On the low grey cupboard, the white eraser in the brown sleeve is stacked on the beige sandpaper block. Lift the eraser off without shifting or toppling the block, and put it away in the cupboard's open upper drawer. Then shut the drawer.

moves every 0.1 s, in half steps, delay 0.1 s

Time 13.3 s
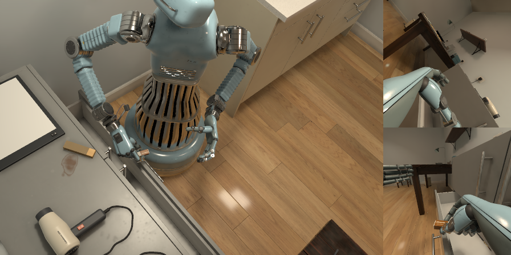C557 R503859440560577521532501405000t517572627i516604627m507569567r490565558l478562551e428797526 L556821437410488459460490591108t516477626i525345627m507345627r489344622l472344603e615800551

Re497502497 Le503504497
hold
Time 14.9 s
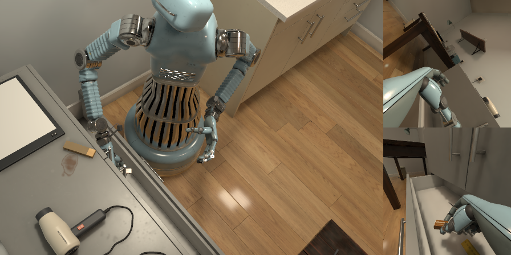C557 R486894430563577510501512401000t517572627i516604627m507569567r490565558l478562551e443811522 L556821437410488459460491591108t516477626i525345627m507345627r489344622l472344603e615801550

R497570475499512494500e585548471
R495562475500510497500e567534459
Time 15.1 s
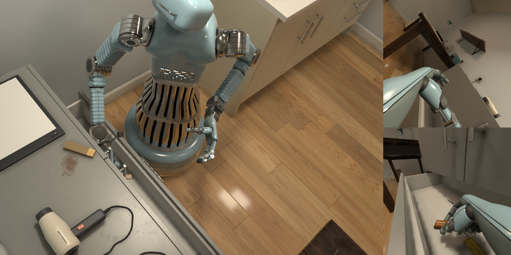C557 R486902427566575507497512401000t517572627i516604627m507569567r490565558l478562551e453817518 L556821437410488459460491591108t516477626i525345627m507345627r489344622l472344603e615801550

R490554474
R487546474500504503500
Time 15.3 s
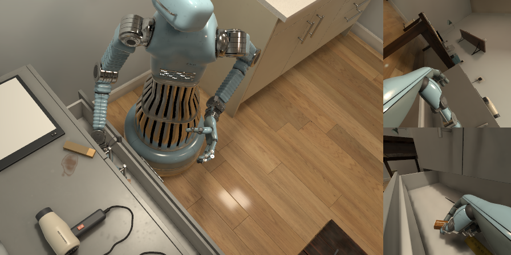C557 R485908424567574506495512401000t517572627i516604627m507569567r490565558l478562551e459820512 L556821437410488459460491591108t516477626i525345627m507345627r489344622l472344603e615801550

R485536477501502506500
R485532480
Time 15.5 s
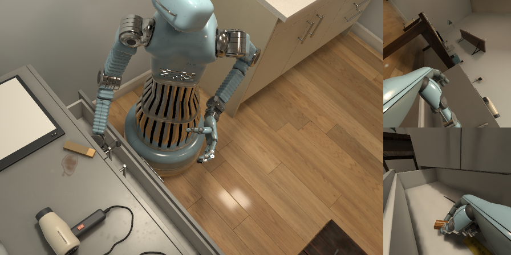C557 R483912422566575505494512401000t517572627i516604627m507569567r490565558l478562551e462821507 L556821437410488459460491591108t516477626i525345627m507345627r489344622l472344603e615801550

R484528482501502506500
R489522486
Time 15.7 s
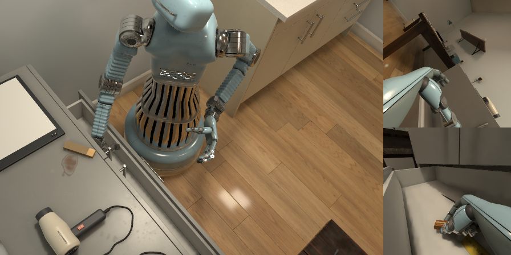C557 R482915420565576505494512401000t517572627i516604627m507569567r490565558l478562551e464821501 L556821437410488459460491591108t516477626i525345627m507345627r489344622l472344603e615801550

R492516488
R495512491
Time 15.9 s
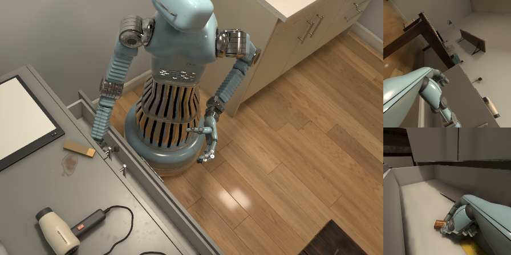C557 R481917418565576505493512401000t517572627i516604627m507569567r490565558l478562551e465821496 L556821437410488459460491591108t516477626i525345627m507345627r489344622l472344603e616801550

hold
R497504500
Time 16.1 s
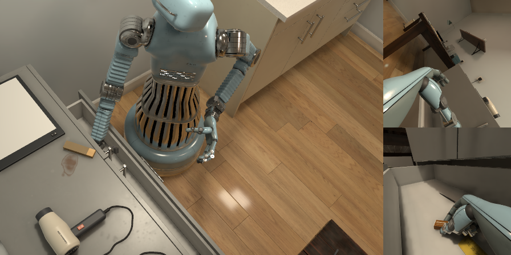C557 R481917418565576505493512401000t517571627i517603627m507569567r490565558l478562551e465821494 L556821437410488459460491591108t516477626i525345627m507345627r489344622l472344603e616801550

hold
hold
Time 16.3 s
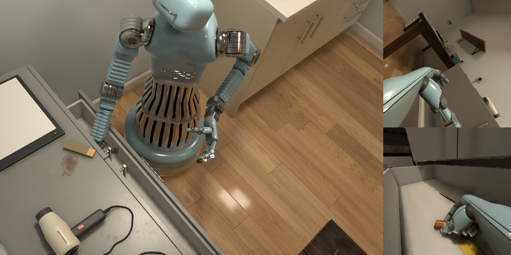C557 R481917418565576505493512401000t517571627i517603626m507569567r490565558l478562551e465821494 L556821437410488459460491591108t516477626i525345627m507345627r489344622l472344603e616801550

Rt501504499i500497500
Rt500501500i500500501
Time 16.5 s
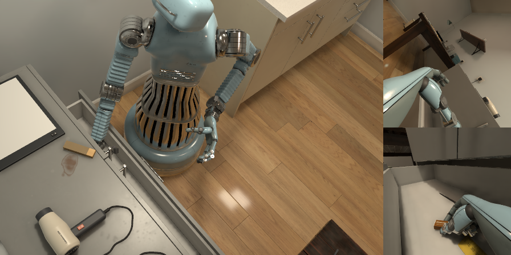C557 R481917417565576505493512401000t517571627i517603626m507569566r490565558l478562551e465821494 L556821437410488459460491591108t516477626i525345627m507345627r489344622l472344603e616801550

Rt500498500i500502500
Rt500497501i500505500
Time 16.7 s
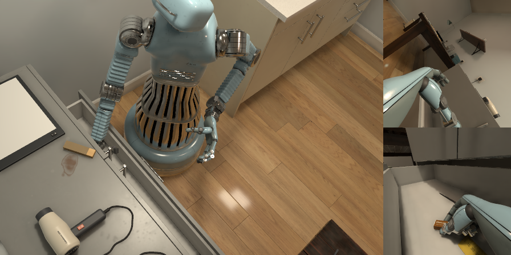C557 R480917418565576505493512401001t517569628i517603626m507568566r490565558l478562551e465821494 L556821437410488459460491591108t516477626i525345627m507345627r489344622l472344603e616801550

Rt500494499i500511500m500500503r500500502l500500502
Rt499491498i499512501m500500509r500501505l500500504
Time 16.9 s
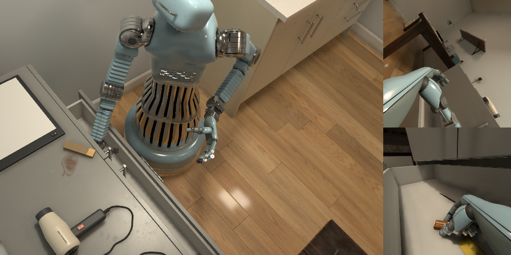C557 R480917418565576505493512401004t517566628i517605626m507568567r490565558l478562552e465821494 L556821437410488459460491591108t516477626i525345627m507345627r489344622l472344603e616801550

Rt499497499i498513502m500499510r500499505l501500505
Rt499503500i498511502m500500509r500498509l502499508
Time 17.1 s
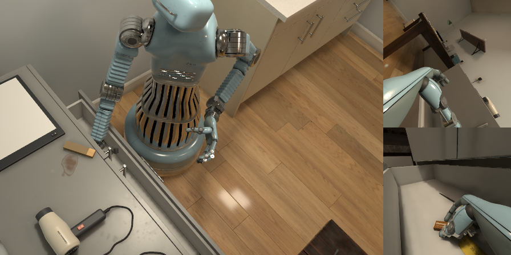C557 R480917418565576505493512401012t516560628i517610626m507568574r491565562l478562555e465821494 L556821437410488459460491591108t516477626i525345627m507345627r489344622l472344603e616801550

R499504502502500501500t500505498i498511502m500501506 L500500500
Rt500507498i498510502m500499505r499501504
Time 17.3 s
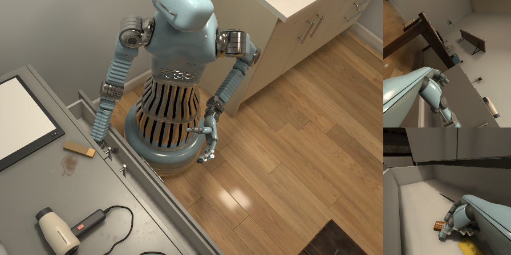C557 R480917418565576505493512401014t517561628i517611626m507571577r491563568l479561560e465821494 L556821437410488459460491591108t516477626i525345627m507345627r489344622l472344603e616801550

Rt499503498i498510502r500500503l501500502
Rt498502499
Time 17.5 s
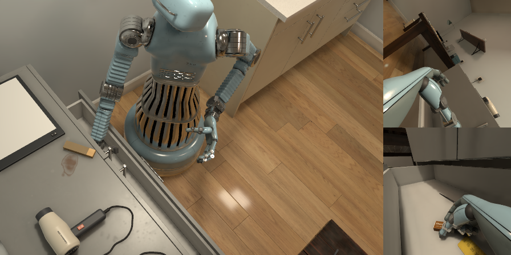C557 R480917418565576505493512401010t518565627i517612626m507569580r490564569l479561562e465821495 L556821437410488459460491591108t516477626i525345627m507345627r489344622l472344603e616801550

R502500507i498510503 L497508500501502496500
R507490513i498511503m500500501r500500502 L496524499500506490500
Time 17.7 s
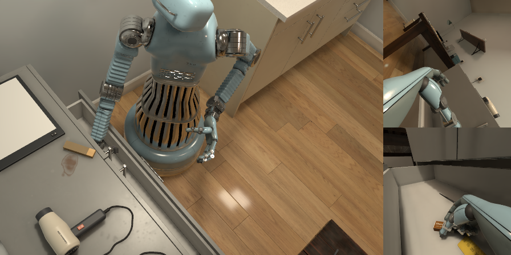C557 R480916418564576505493512401011t517565627i516614627m507569580r491563570l479561562e465821496 L556822437409489460460491591108t516477626i525345627m507345627r489344622l472344603e616801550

R514474524501500498500t499500500 L491540498499510482500
R520458532501498496500i499503500 L488554498499512476500
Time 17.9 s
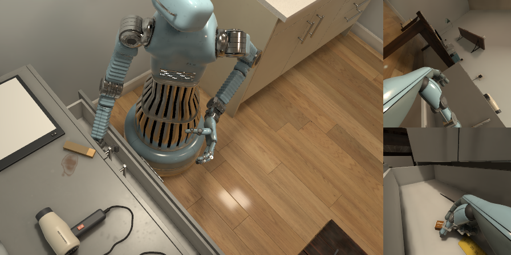C557 R482914420564576505493512401015t517565627i515622629m507570580r491563572l479561562e463821503 L555827437407495463463493593108t516477626i525345627m507345627r489344622l472344603e618801547

R519440536500496497500i501494499 L487564500500516472500
R518424541500494500500i501491498e430468583 L484572500501518470500
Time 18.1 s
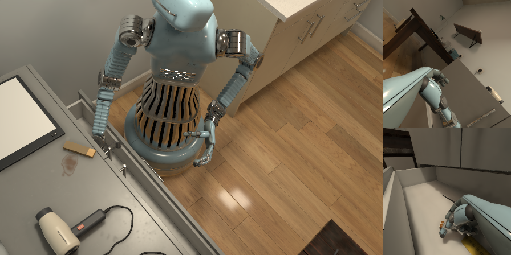C557 R484908424565576506495513401014t517565627i515621629m507569580r491563572l479561562e459820513 L554834437405504468468498595108t516477626i525345627m507345627r489344622l472344603e621803543

R512412543500488503500e403448566 L484574500501516467500
R504406539499484507500e381428535 L484576500501516467500
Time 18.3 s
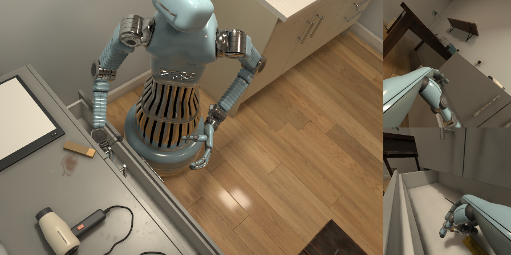C557 R485898429563577509498513401011t517565627i516615627m507569580r491563572l479561562e448814520 L552843437405516474474501597108t516477626i525345627m507345627r489344622l472344603e622804539

R498402537497482510500e388420520 L484576497501518467500
R495400535495482509500e430434536 L484576497502518466500
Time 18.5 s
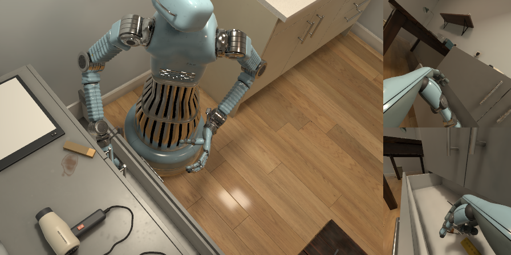C557 R484888433559580512504512401011t517565627i516614627m507569580r491563572l479561562e435805522 L550852437406528481481504598108t516477626i525345627m507345627r489344622l472344603e623806535

R494402533494484508500 L484576497502518466500
R496404533494486508500 L483578499501518467500
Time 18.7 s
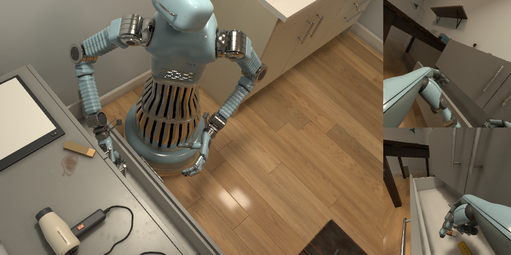C557 R483878437555583513509510401011t517565627i516614627m507569580r491563572l479561562e431800529 L548861438409540488489505599108t516477626i525345627m507345627r489344622l472344603e623808530

R504416534495490506500 L484580497501516467500
R509432536497494503500 L484578497501516467500
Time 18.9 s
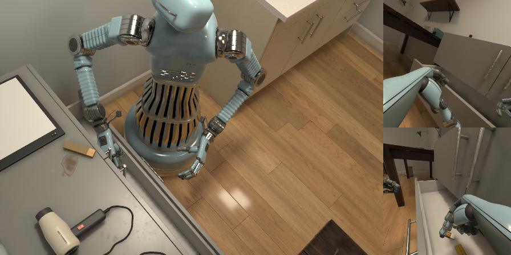C557 R483868441552585513513508401011t517565627i516614627m507569580r491563572l479561562e430796535 L546871438414550493496506600108t516477626i525345627m507345627r489344622l472344603e622810526

R512448533 L485572496501516470500
R513462526m500500501 L487564497500514474500
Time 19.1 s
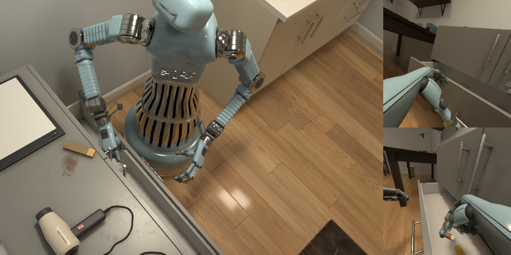C557 R484862444551585514513508401011t517565627i516614627m507569580r491563572l479561562e431794540 L545879437420560498503506600108t516477626i525345627m507345627r489344622l472344603e620812522

R510478516 L490552500499510479500
R505490507 L492538501501508483500
